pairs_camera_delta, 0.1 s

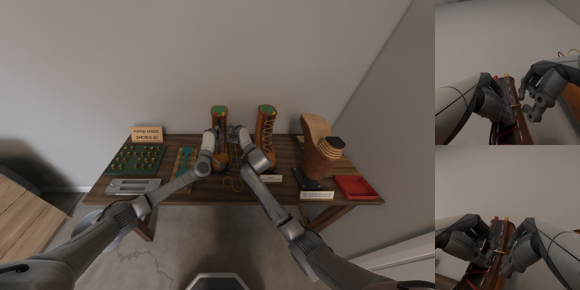R 50 -63 754, -61 -15 78, 4 -99 -15, 6, tips 17 35 122, 18 67 124, 7 47 80, -11 44 71. L 14 -62 756, 42 -32 85, 14 95 29, 0, tips 19 -45 123, 19 -58 125, 7 -47 71, -11 -45 63. Base. Head 0 42. Camera 619, 0 -74 -67

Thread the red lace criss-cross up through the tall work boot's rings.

R: position x=-8 y=+0 z=+4 rotation rx=+3.0 ry=-0.2 rz=+1.8 grip=-1 thumb thumb_x=+0 thumb_y=+0 thumb_z=+0 index index_x=+0 index_y=-1 index_z=+0 middle middle_x=+0 middle_y=+0 middle_z=+0 ring ring_x=+0 ring_y=+0 ring_z=+0 | L: position x=+0 y=+0 z=+0 thumb thumb_x=+1 thumb_y=-7 thumb_z=-3 index index_x=+1 index_y=+6 index_z=-3 middle middle_x=+0 middle_y=+0 middle_z=+0 ring ring_x=+0 ring_y=+0 ring_z=+0 | base forward=+0 left=+0 turn_left=+0.0
